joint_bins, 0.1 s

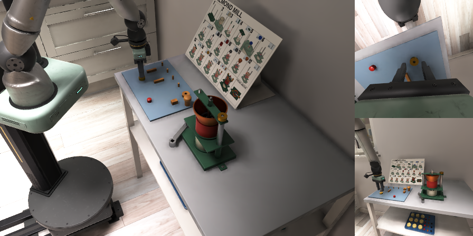R joints -37 29 14 125 -15 28 32, 308 312 55, 0 -1 -100, -52 85 -1, 41. Torso joints 492. Camera 821 -591 806, -26 66 -71, 93 36 -1

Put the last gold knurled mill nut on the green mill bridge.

128 129 128 128 128 127 128 95 128
